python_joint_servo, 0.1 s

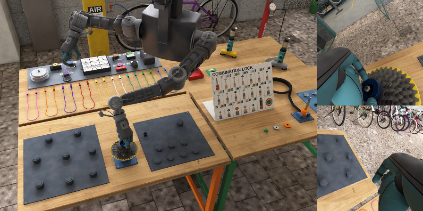R joints 73 86 -47 123 75 -90 49, 459 -400 383, -1 0 -100, 97 -26 -1, 38, tips 15 11 114, 15 83 114, 6 44 74, -10 40 66. L joints 76 -9 -82 37 36 -91 101, 688 11 121, 2 -1 -100, -59 -80 0, 21, tips 16 -21 106, 17 -71 107, 6 -43 72, -10 -40 64. Torso joints 382. Base. Camera 1618 552 1303, -71 -27 -65, -37 93 2
right.servo_j([1.277, 1.498, -0.818, 2.152, 1.309, -1.565, 0.857])
right.gripper.move(0.038)
right.move_thumb(0.015, 0.011, 0.114)
right.move_index(0.015, 0.083, 0.114)
right.move_middle(0.006, 0.044, 0.074)
right.move_ring(-0.010, 0.040, 0.066)
left.servo_j([1.318, -0.154, -1.427, 0.651, 0.631, -1.586, 1.765])
left.gripper.move(0.021)
left.move_thumb(0.016, -0.021, 0.106)
left.move_index(0.017, -0.071, 0.107)
left.move_middle(0.006, -0.043, 0.072)
left.move_ring(-0.010, -0.040, 0.064)
torso.move(0.382)
base.move(0.000, 0.000, 0.000)

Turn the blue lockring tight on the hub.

right.servo_j([1.277, 1.497, -0.818, 2.152, 1.309, -1.564, 0.859])
right.move_index(0.015, 0.084, 0.114)
right.move_middle(0.006, 0.043, 0.074)
right.move_ring(-0.010, 0.040, 0.065)
left.servo_j([1.308, -0.074, -1.435, 0.787, 0.626, -1.549, 1.678])
left.gripper.move(0.006)
left.move_thumb(0.017, -0.027, 0.105)
left.move_index(0.018, -0.067, 0.106)
left.move_middle(0.006, -0.043, 0.069)
left.move_ring(-0.010, -0.040, 0.061)
